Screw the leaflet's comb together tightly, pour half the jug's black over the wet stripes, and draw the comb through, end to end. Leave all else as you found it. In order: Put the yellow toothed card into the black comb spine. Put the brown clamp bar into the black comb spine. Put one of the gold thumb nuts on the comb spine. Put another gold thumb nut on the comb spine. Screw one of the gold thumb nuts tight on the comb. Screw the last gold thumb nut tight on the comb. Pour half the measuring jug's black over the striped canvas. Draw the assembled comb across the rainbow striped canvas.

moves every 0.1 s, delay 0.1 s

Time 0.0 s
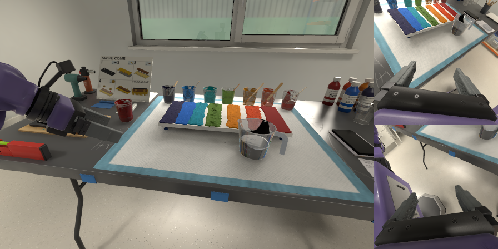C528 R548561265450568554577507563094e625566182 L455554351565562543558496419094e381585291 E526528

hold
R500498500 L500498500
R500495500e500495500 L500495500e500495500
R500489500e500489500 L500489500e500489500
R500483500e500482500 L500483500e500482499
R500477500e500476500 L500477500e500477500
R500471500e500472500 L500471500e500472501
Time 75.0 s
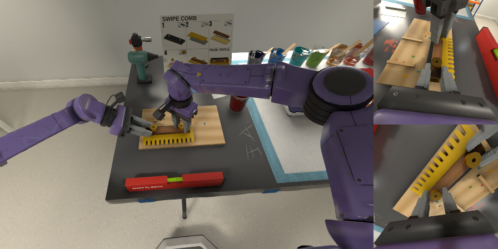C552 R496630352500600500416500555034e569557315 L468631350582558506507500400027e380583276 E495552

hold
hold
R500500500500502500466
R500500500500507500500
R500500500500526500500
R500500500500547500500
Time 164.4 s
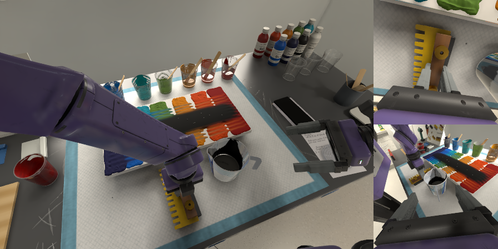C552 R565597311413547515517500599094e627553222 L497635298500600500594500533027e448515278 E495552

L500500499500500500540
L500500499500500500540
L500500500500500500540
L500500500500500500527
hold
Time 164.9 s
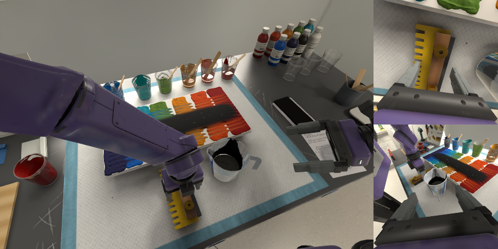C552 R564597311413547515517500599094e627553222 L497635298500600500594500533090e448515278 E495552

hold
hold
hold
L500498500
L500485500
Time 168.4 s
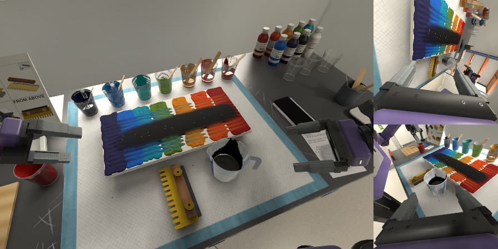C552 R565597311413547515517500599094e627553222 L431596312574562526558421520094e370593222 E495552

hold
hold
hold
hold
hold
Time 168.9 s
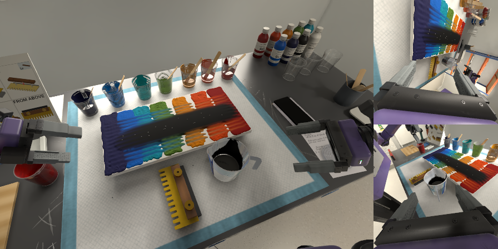C552 R565597311413547515517500599094e627553222 L431596312574561527558421520094e370593222 E495552

hold
hold
hold
hold
hold
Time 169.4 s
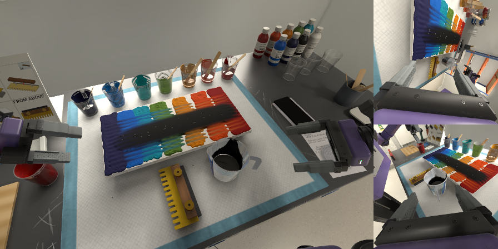C552 R565597311413547515517500599094e627553222 L431596312574561527558421520094e370593222 E495552

hold
hold
hold
hold
hold
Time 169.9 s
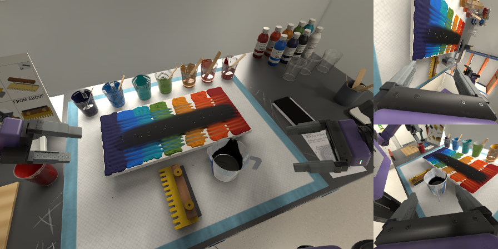C552 R565597311413547515517500599094e627553222 L431596312574561527558421520094e370593222 E495552

done
